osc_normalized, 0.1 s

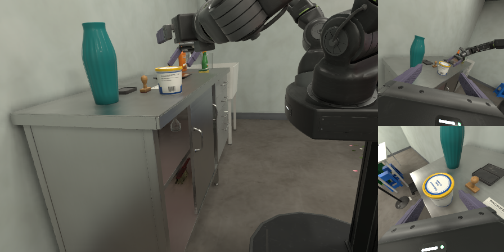R 611 -191 1021, 32 72 -62, 91 -41 -1, 104. L 439 259 1116, 58 -81 -7, -81 -58 4, 110. Camera 251 861 1092, 29 -90 -31, -96 -28 -7

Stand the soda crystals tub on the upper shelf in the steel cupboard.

[-0.007, -0.016, -0.050, 0.065, -0.026, 0.017, -0.99, 0.000, 0.000, 0.000, 0.000, 0.000, 0.000, -1.00]
